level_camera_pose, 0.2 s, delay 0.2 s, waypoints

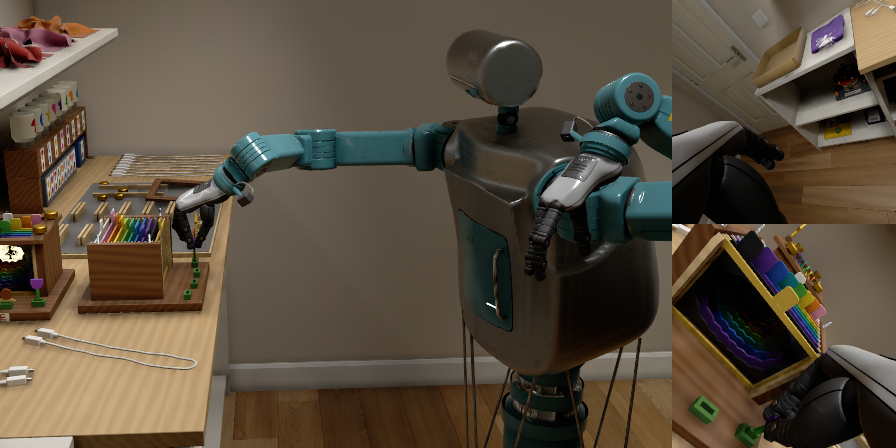R -278 563 1697, -10 97 20, -99 -11 4, 0, tips 14 39 125, 23 52 126, 6 55 125. L 297 392 1122, 0 100 0, 73 0 68, 96, tips 15 12 123, 21 -106 124, 4 -106 125. Base. Camera 638, 0 30 96, 100 -1 0
R430641674490597520401489504000t500500500i500500500m500500500 L574598530500600500573500568096t500500500i500500500m500500500 B500500500

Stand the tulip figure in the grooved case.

R431641674483596522402482506000t504520493i498493496m500494497
